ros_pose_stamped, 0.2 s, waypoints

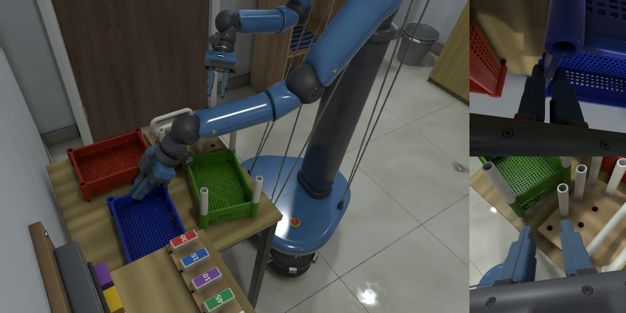R 395 -37 916, 44 63 -64, 82 -57 0, 31. L 708 158 814, 64 -1 -77, 1 100 0, 12. Base. Camera 790 786 1582, -35 -60 -72, -89 45 6
right_pose: {position: {x: 0.3947, y: -0.0365, z: 0.9163}, orientation: {x: -0.805, y: -0.418, z: -0.374, w: 0.195}}
right_gripper: {position: 0.0307}
left_pose: {position: {x: 0.7076, y: 0.1581, z: 0.8143}, orientation: {x: 0.005, y: 0.940, z: -0.001, w: 0.341}}
left_gripper: {position: 0.0123}
base: {forward: 0.0000, left: 0.0000, turn_left: 0.000}

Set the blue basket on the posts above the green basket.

right_pose: {position: {x: 0.3946, y: -0.0363, z: 0.9161}, orientation: {x: -0.805, y: -0.418, z: -0.374, w: 0.195}}
left_pose: {position: {x: 0.7076, y: 0.1581, z: 0.8144}, orientation: {x: 0.005, y: 0.940, z: -0.001, w: 0.341}}
left_gripper: {position: 0.0000}
base: {forward: -0.0001, left: -0.0001, turn_left: 0.000}
